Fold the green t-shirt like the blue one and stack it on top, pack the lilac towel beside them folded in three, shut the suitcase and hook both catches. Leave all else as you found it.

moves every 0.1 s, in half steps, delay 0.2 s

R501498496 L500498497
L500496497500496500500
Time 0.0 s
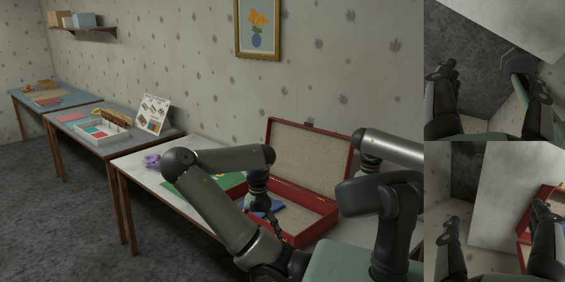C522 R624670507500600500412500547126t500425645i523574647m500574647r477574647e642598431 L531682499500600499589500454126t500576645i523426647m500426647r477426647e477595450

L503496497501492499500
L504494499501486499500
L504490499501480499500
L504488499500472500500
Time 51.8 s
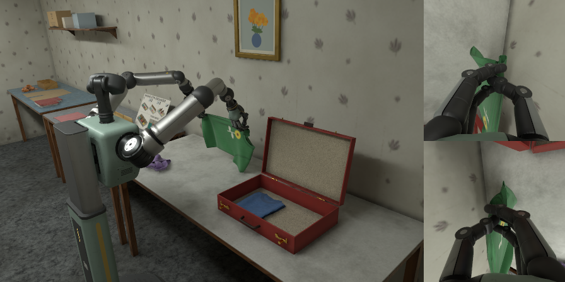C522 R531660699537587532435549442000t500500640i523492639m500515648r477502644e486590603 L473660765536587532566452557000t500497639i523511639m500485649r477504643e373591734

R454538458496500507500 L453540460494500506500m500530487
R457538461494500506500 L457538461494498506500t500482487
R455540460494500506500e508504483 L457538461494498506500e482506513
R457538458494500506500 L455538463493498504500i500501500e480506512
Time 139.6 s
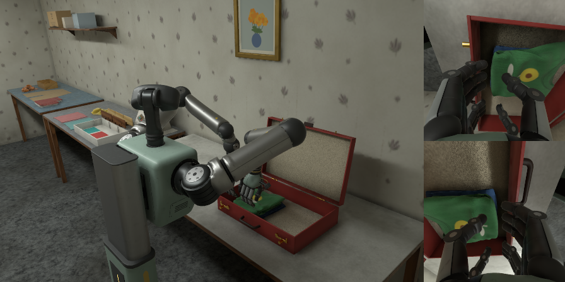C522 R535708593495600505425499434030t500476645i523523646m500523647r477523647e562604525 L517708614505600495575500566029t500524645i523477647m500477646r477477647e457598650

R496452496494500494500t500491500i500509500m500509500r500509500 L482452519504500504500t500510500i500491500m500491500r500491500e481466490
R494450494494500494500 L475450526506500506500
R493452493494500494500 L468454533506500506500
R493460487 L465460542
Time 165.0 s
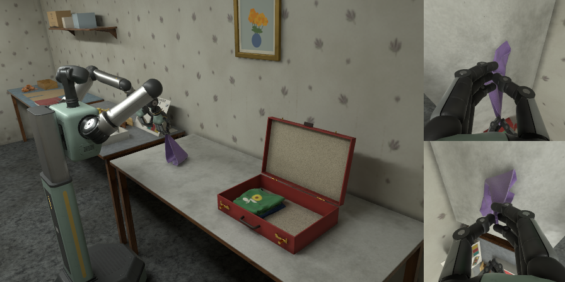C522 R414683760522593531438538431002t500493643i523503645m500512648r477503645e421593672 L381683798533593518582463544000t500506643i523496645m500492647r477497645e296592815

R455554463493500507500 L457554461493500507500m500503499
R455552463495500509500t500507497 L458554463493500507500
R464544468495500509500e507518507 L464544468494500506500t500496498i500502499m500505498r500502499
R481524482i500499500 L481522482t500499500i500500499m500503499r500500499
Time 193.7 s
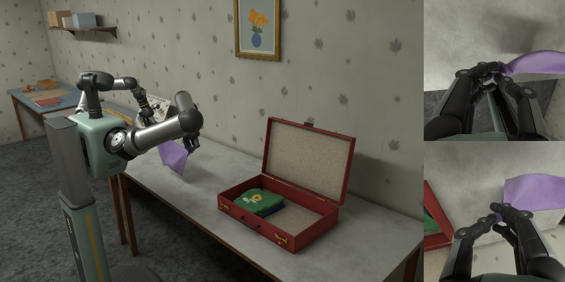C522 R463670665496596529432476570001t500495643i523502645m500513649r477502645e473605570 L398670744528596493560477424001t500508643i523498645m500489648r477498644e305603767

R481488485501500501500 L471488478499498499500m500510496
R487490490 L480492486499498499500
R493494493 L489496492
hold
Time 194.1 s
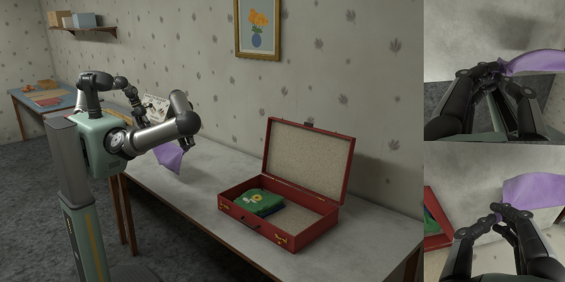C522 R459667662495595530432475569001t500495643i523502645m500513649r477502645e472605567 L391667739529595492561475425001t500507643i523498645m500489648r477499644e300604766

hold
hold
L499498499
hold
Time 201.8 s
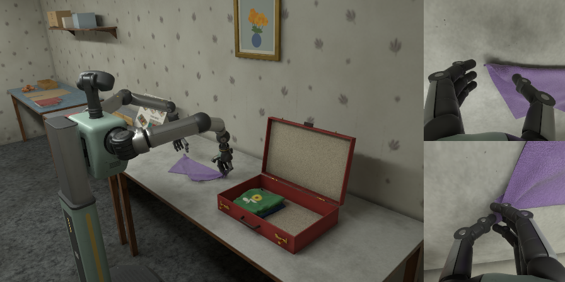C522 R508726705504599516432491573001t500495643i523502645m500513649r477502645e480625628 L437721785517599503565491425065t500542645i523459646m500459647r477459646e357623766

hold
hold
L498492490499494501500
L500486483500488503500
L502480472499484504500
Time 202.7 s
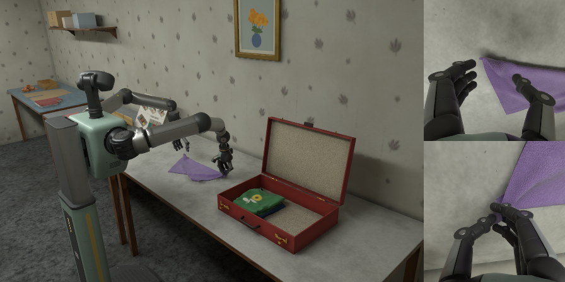C522 R508727705504599516432491573001t500495643i523502645m500513649r477502645e480625628 L438717778513599503575492435065t500542645i523459646m500459647r477459646e359620764

R499498499 L507468443496466507500
L507472443496466507500
L507476443496466507500e539482471
L509480442495466509500e540478467
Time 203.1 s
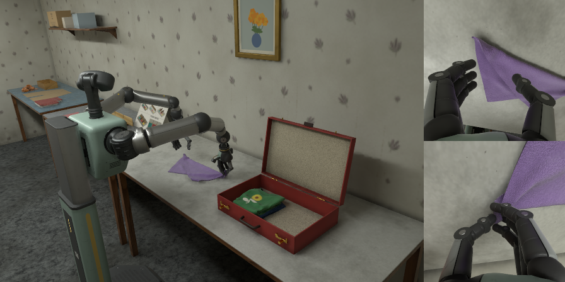C522 R508727705504599516432491573001t500495643i523502645m500513649r477502645e480625628 L440710767507600503590495456065t500542645i523459646m500459647r477459646e364618761

L509484442496466507500e538478467
L507492440496464504500e532486472
L506496439494464503500e525496480
L506498439496466501500e521502484
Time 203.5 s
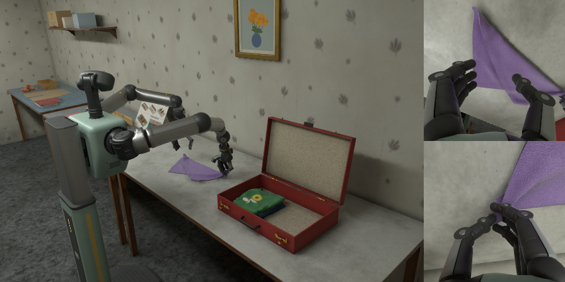C522 R508727705504599516432491573001t500495643i523502645m500513649r477502645e480625628 L442706755501600501598499481065t500542645i523459646m500459647r477459646e370613755

L506498439497466500500e518496484
L506500436496464499500e518498484
L506500436496464499500e517508488
L506502436497464500500
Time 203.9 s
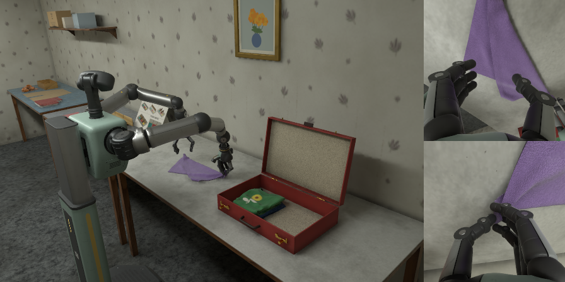C522 R508726705504599516432491573001t500495643i523502645m500513649r477502645e480625628 L444706741501600499600499508065t500542645i523459646m500459647r477459646e374612752

L507500435497464500500e521506484
L509502433496466499500e521494478
L509502436496466499500
L509504436497464500500
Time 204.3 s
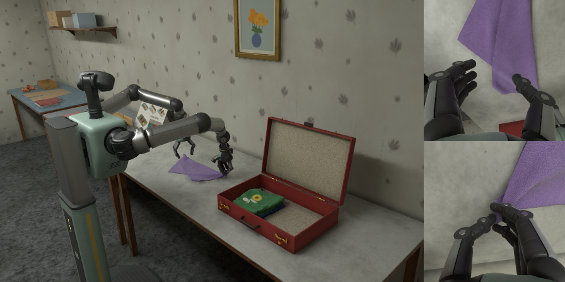C522 R508726705504599516432491573001t500495643i523502645m500513649r477502645e480625628 L446707728502600497594499534065t500542645i523459646m500459647r477459646e377612749

L510504438497464500500
L512504439497466497500
L514506442497464497500
L516516443497464500500
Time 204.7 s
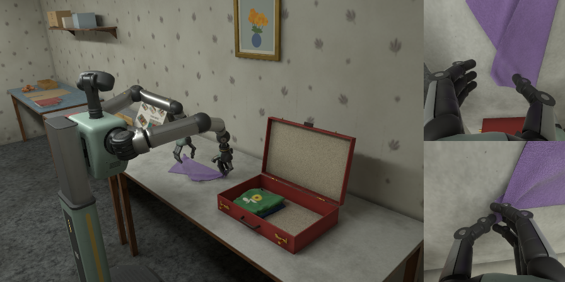C522 R508727705504599516432491573001t500495643i523502645m500513649r477502645e480625628 L449708714503600496582500558065t500542645i523459646m500459647r477459646e382615745

L517524444497466500500
L517532453500470500500
L515536462500476500500
L512532473500482500500
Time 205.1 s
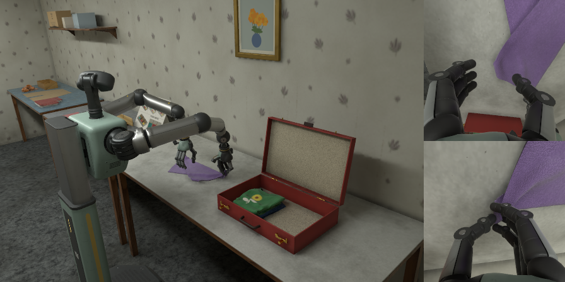C522 R508727705504599516432491573001t500495643i523502645m500513649r477502645e480625628 L453712702505600495564500577065t500542645i523459646m500459647r477459646e389621739

L507522481499486499500
L501510490
hold
hold
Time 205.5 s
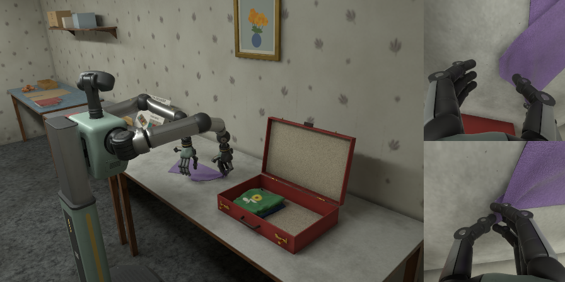C522 R508727705504599516432491573001t500495643i523502645m500513649r477502645e480625628 L456719696506600496554500584065t500542645i523459646m500459647r477459646e392625736

hold
hold
L501508501501498501500t500502500i500498500m500498500r500499500
L506520500501496501500t500504500i500496500m500496500r500496500
L508532497500494503500m500496500
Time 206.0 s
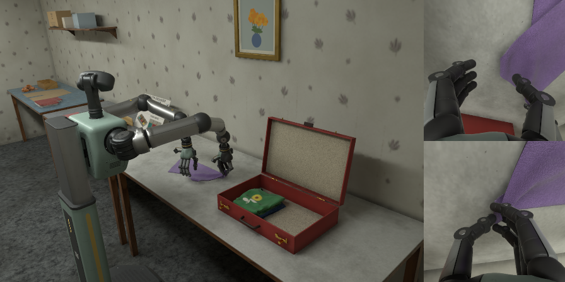C522 R508727705504599516432491573001t500495643i523502645m500513649r477502645e480625628 L456719696506600496554500584065t500542645i523459646m500459647r477459646e393626735

L510540496501494504500
L507546498501492504500
L503544497501492504500
L500536500
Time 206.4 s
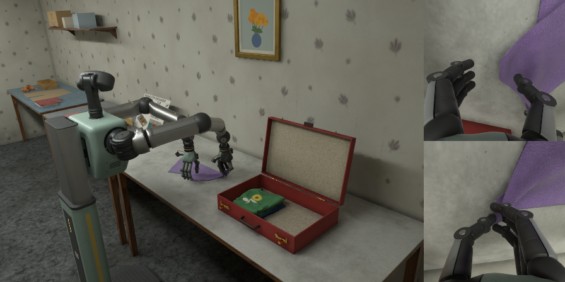C522 R508727705504599516432491573001t500495643i523502645m500513649r477502645e480625628 L459727696503600497550501587072t500546645i523456646m500456647r477456646e396632731

L497524500
L497512503
L500506506
L503506508
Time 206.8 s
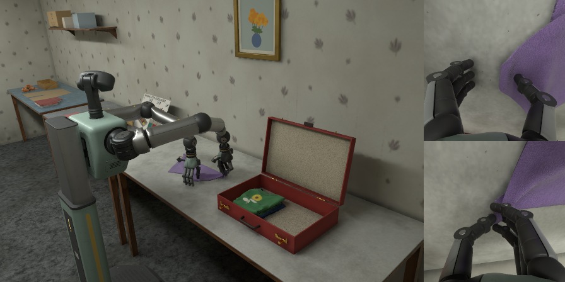C522 R508726705504599516432491573001t500495643i523502645m500513649r477502645e480625628 L459733696502600498547501588073t500546645i523456646m500456647r477455646e397635729

L502504510t500502501
L502504513t500503501
L502504513
L500504511t500504501
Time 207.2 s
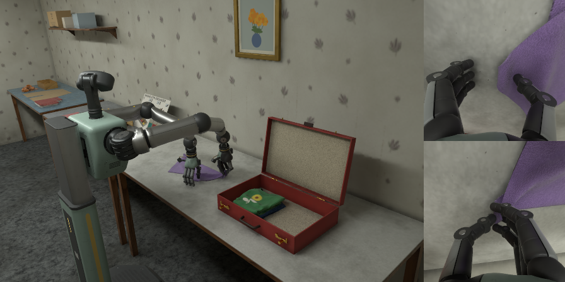C522 R508727705504599516432491573001t500495643i523502645m500513649r477502645e479626629 L460734697502600498547500588071t500544645i523456646m500456647r477455646e397635729

L500504508
Lt500504500
Lt500504500
hold
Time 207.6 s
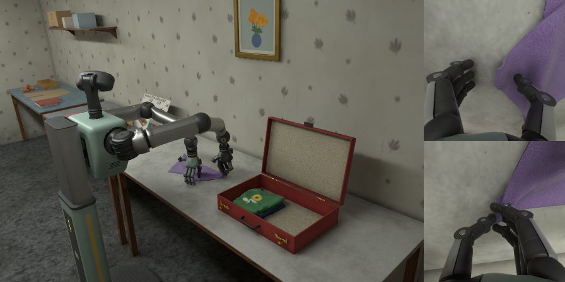C522 R508726705504599516432491573001t500495643i523502645m500513649r477502645e480626629 L461733699502600499547500588072t500546645i523456646m500456647r477455646e397635729

hold
L497504503t500497500i500504500m500504500r500504500
L497504506t500493500i500507500m500507500r500507500
L497504506t500490500i500510500m500510500r500510500
L497504503t500488500i500512500m500511500r500511500
L496504501t500488500i500512500m500512500r500512500
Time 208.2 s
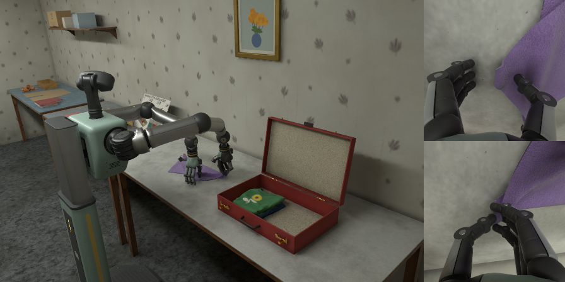C522 R508726705504599516432491573001t500495643i523502645m500513649r477502645e480626628 L462734700502600499547500588066t500544645i523460646m500460647r477460646e397635729

L496504501t500488500i500512500m500512500r500512500
Lt500488500i500511500m500512500r500512500
L496506501t500488500i500512500m500512500r500512500
L496506501t500488500i500510500m500510500r500510500
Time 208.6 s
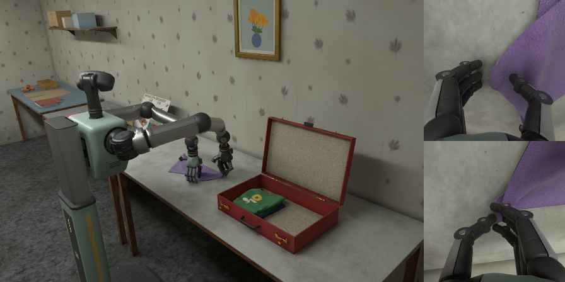C522 R508726705504599516432491573001t500495643i523502645m500513649r477502645e480625628 L462733701502600499547500588043t500534645i523474646m500474647r477473647e397635729

Lt500492500i500505500m500505500r500505500
L496506499t500499500i500501500m500501500r500501500
L496506501t500496499i500503499m500503499r500503499
L496506501t500492498i500505499m500505499r500505499
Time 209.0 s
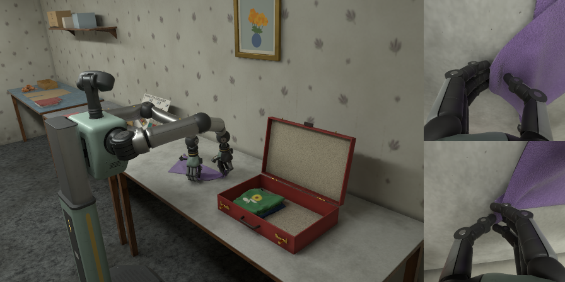C522 R508726705504599516432491573001t500495643i523502645m500513649r477502645e480625628 L462733701502600499547500588024t500525645i523484646m500484647r477483647e397635729

L497506503t500490497i500506498m500506498r500506498
Lt500492498
L497504500t500494499i500504499m500504499r500504499
L497502500
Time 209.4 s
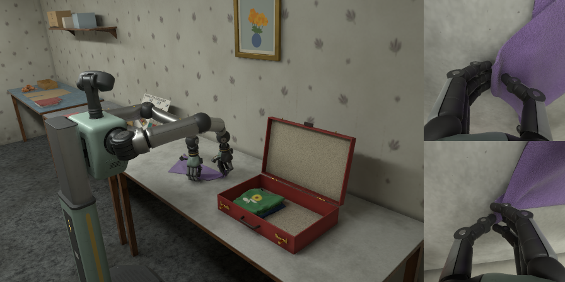C522 R508727705504599516432491573001t500495643i523502645m500513649r477502645e480626628 L463734702502600498547501588012t500518642i523488645m500488645r477488645e397635729

L496502501t500497500m500503500
L497502503t500497500i500502500m500504499r500502500
Lr500502500
Lt500497500i500502500m500504499r500502500
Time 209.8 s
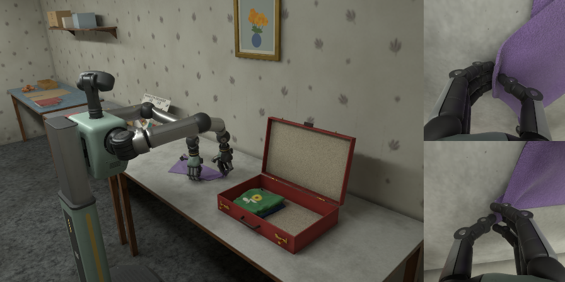C522 R508726705504599516432491573001t500495643i523502645m500513649r477502645e480625628 L463734702502600498547501588007t500515642i523491645m500490645r477491645e398635729

Li500502500r500502500
Lt500497500m500504499r500502500
Lt500498500
Lt500500501m500503500
Lt500497500i500501500m500505499r500501500
Li500502500r500502500
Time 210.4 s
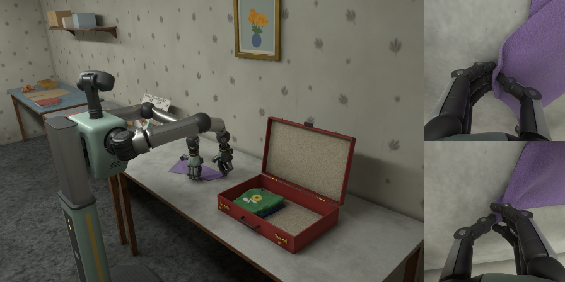C522 R508726705504599516432491573001t500495643i523502645m500513649r477502645e480625628 L463734703502600498547501588005t500513642i523494645m500491646r477494645e398635729

Lt500496499m500506498
Lt500495499i500502500
Lr500502499
Lm500506498
Li500502499m500507498
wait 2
R496494501499498499500 L493498502t500495498
R493490502499494499500 L492494503500502500500
R492486503499490499500 L492486506499504499500
R490482502499486496500 L489476509500504497500
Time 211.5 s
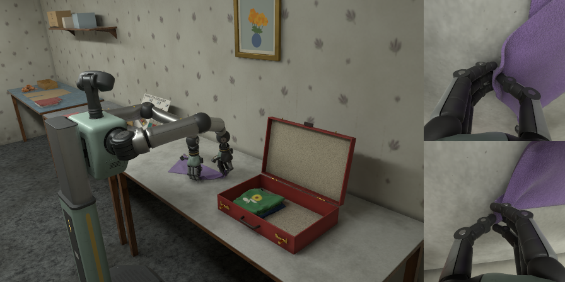C522 R508726705504599516431491572001t500495643i523502645m500513649r477502645e479625629 L463733703502600498547501588004t500513643i523496644m500491647r477496644e397635729

R486476500499482496500 L486468512503506497500e492476511
R483472500499478496500 L485464513503508497500e489470514
R482466502497474494500 L483458514501508496500
R479462502497472494500 L481454517501508496500
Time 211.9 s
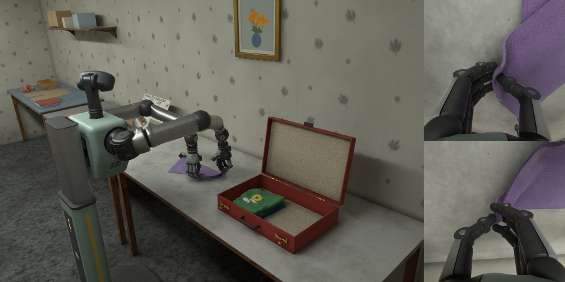C522 R506722706505599516423494564001t500495643i523502645m500513649r477501645e479621628 L461728705503600499551499586004t500513643i523496644m500491647r477496644e394630733

R475458503497470494500 L481452520503508497500
R473458502497470494500 L481452520503508497500
R473456499498470493500 L479450519501508496500
R472456498498470493500e489462497 L478450520501510496500
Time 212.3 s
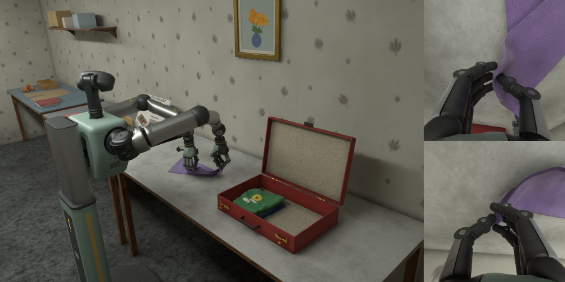C522 R501714706506599515411498546001t500495643i523502645m500513649r477501645e477614627 L457719709506600500556497583004t500513643i523496644m500491647r477496644e389623739

R470454499497470494500 L476450522503510497500r500501500
R470454499497470494500 L476450522503508497500i500501500
R469452498498470493500 L476448522504510496500e468448513
R469450495500470494500 L474446522504510496500t500494498r500501500e465440511
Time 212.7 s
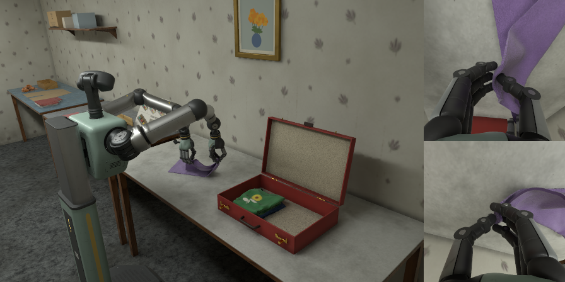C522 R497706706507599515404503527001t500495643i523502645m500513649r477501645e476608626 L454710713509600501561494579004t500513643i523496644m500491647r477496644e385617743

R465446494500470494500 L469444520503510497500e462454516
R463444492500470492500 L468446522503510497500i500501500e459462519
R462446491500470492500 L467446523503510497500r500501500e458468521
R460444489500470494500 L465444525503510497500i500502500m500507498e457470519
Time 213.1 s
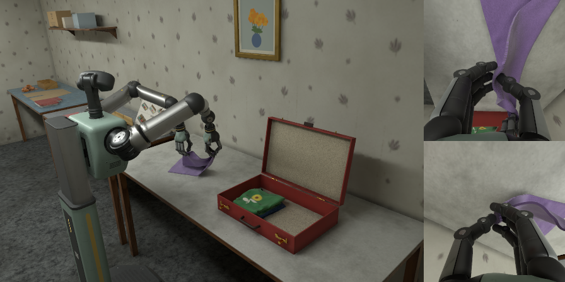C522 R489694705509598517400509502001t500495643i523502645m500513649r477501645e472597621 L448697718512599503567490574004t500513643i523496645m500491647r477496645e374604748

R457442490500470494500 L465444522503510497500e455470518
R456442488498470493500 L466444520503510497500r500502500e452460509
R457444487498472493500 L466444518503510497500m500508497e452452501
R459444485498472493500 L466444515503510497500t500493497e452458501
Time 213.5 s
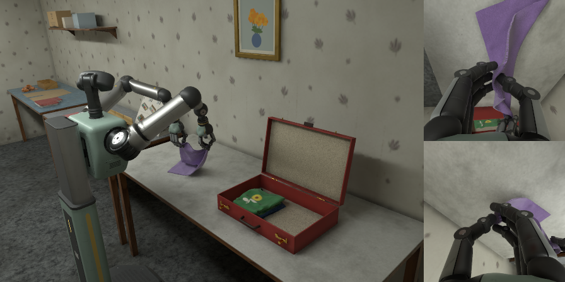C522 R481682703510598519403514479001t500495643i523502645m500513649r477501645e469589616 L440685723515599504572487568004t500513643i523497645m500491647r477497645e364596752

R459444485500472494500 L469446512503510497500e456470505
R457446487500472494500 L471448510503510497500i500501499r500501499e459476505
R457448487500478494500 L470448508504508499500
R457448487499482496500 L469448506504506499500e460466492
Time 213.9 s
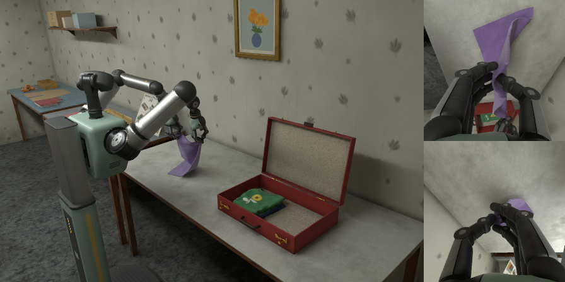C522 R472670700511597521411519459000t500495643i523502645m500513649r477501645e465582610 L434673726518598504577483562004t500513643i523497645m500492647r477498645e353589752

R456448485497484497500 L469448503504508499500t500493498e456458485
R454448487497484497500 L466448501504508499500e456464488
R454448487499484496500 L465448499503506500500e459476494
R454450484499484496500 L463450498503506500500e460478492
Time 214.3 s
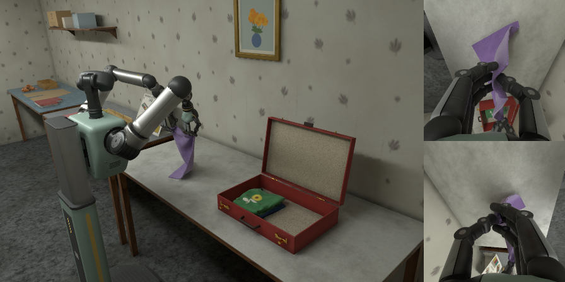C522 R463659697511597522418522447000t500495643i523502645m500513649r477501645e460576606 L428663727520598506580480557004t500513643i523498644m500492647r477498645e343581750

R454450484497484497500 L465450494504508499500i500501500e456468482
R454450481497484497500 L463450489504508499500t500493497r500502500e454466478
R456452477497484497500 L464454485503506500500e459474482
R457456473497484497500 L464458482503506500500m500509497
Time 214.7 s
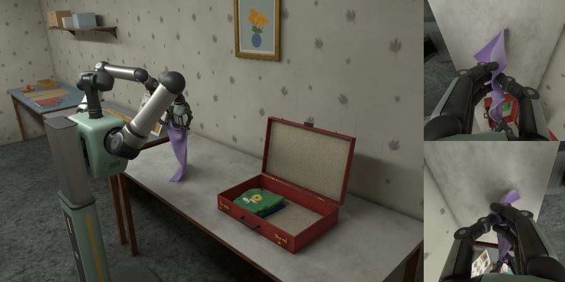C522 R453648693512597522426523437000t500495643i523502645m500513649r477501645e454571602 L420652727521597508582478552003t500512644i523498644m500491647r477498645e333574747

R458460471499486499500 L468458478503506500500
R461462468497490500500 L468460475500504500500
R461462465 L464464468499502501500i500501500
R457466464497498503500e480488472 L460466464497502503500
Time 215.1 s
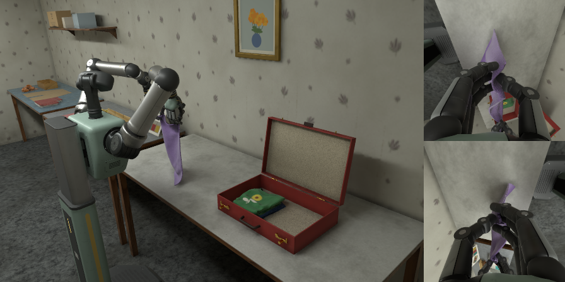C522 R444639688511597522434524429000t500495643i523502645m500513649r477501645e450568596 L413643723522597508584477548003t500512644i523499644m500491647r477498645e326571744

R458470465 L460470464497500503500
R463474467497500503500 L463474467497500503500t500492497
R468480472497500503500 L467480471497500503500
R476484479497500503500 L473486477499500504500
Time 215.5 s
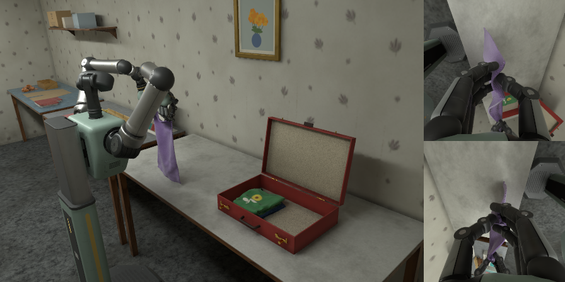C522 R436632680510597520435522428000t500495643i523502645m500513649r477501645e446565590 L405636716521598507585479548003t500512644i523499645m500492647r477498645e321569742

R481488485 L480488481r500502499
R487492488499500501500 L486490486499500501500e490494493
R491496492
hold
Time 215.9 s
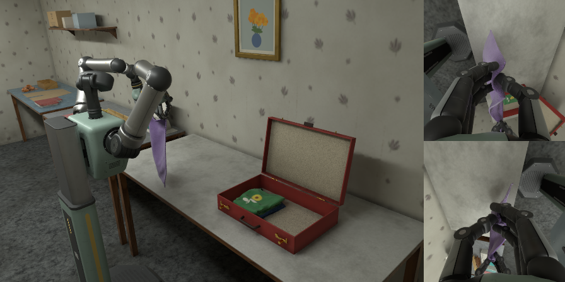C522 R431629676508598519434519427000t500495643i523502645m500513649r477501645e445565588 L400633711519598506585481548003t500512644i523499645m500491648r477498645e318568740

L499500499
hold
hold
L497498497
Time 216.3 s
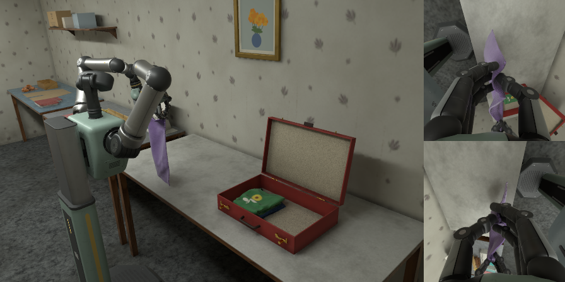C522 R431629675508598518434519427000t500495643i523502645m500513649r477501645e445565588 L399633711518598505585481549003t500512644i523499645m500491648r477498645e318568740

hold
L497498497
hold
hold
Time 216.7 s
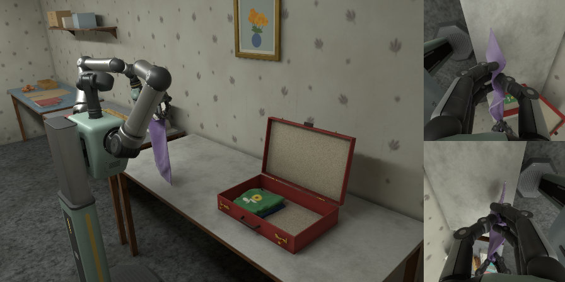C522 R431629675508598518434519427000t500495643i523502645m500513649r477501645e445565588 L399633711518598505585481549003t500512644i523499645m500491648r477498645e318568740

hold
hold
hold
hold
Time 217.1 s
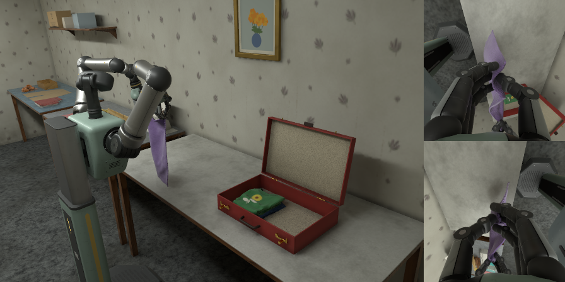C522 R431629675508598518434519427000t500495643i523502645m500513649r477501645e445565588 L399633711518598505585481549003t500512644i523499645m500491648r477498645e318568740

hold
hold
hold
hold
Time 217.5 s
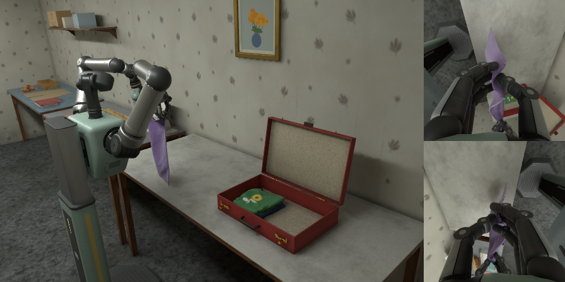C522 R431629675508598518434519427000t500495643i523502645m500513649r477501645e445565588 L399633711518598505585481549003t500512644i523499645m500491648r477498645e318568740

hold
hold
hold
hold
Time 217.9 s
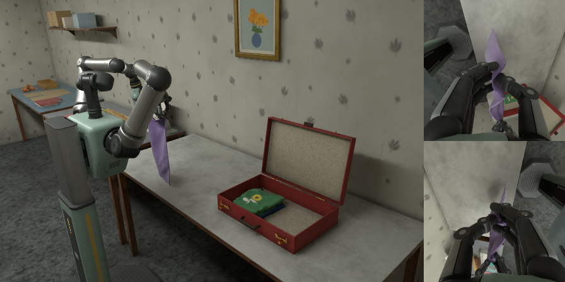C522 R431629675508598518434519427000t500495643i523502645m500513649r477501645e445565588 L399633711518598505585481549003t500512644i523499645m500491648r477498645e318568740

hold
hold
hold
hold
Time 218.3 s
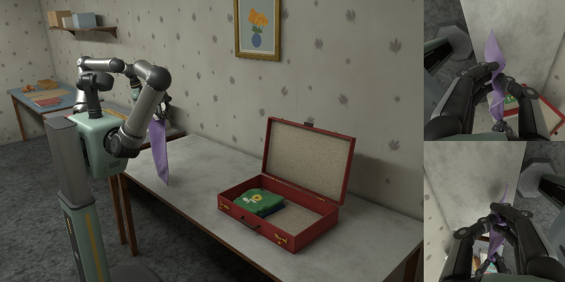C522 R431629675508598518434519427000t500495643i523502645m500513649r477501645e445565588 L399633711518598505585481549003t500512644i523499645m500491648r477498645e318568740

hold
hold
hold
hold
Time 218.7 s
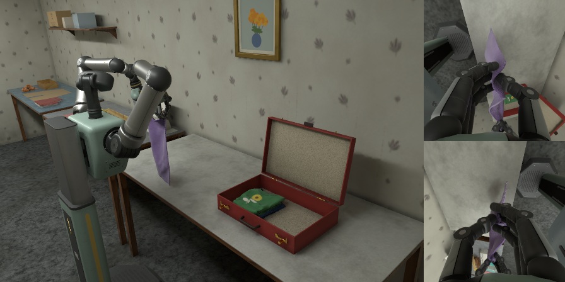C522 R431629675508598518434519427000t500495643i523502645m500513649r477501645e445565588 L399633711518598505585481549003t500512644i523499645m500491648r477498645e318568740

hold
hold
hold
hold
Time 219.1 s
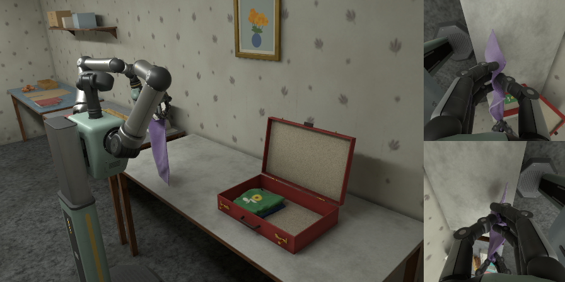C522 R431629675508598518434519427000t500495643i523502645m500513649r477501645e445565588 L399633711518598505585481549003t500512644i523499645m500491648r477498645e318568740

hold
hold
hold
hold
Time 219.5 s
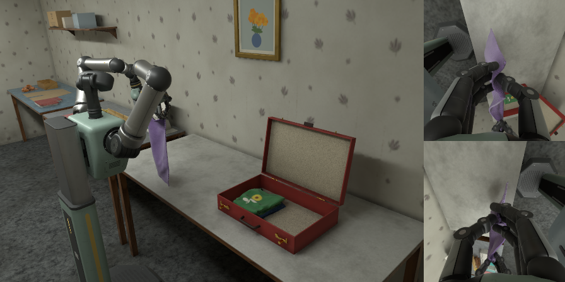C522 R431629675508598518434519427000t500495643i523502645m500513649r477501645e445565588 L399633711518598505585481549003t500512644i523499645m500491648r477498645e318568740

hold
hold
hold
hold
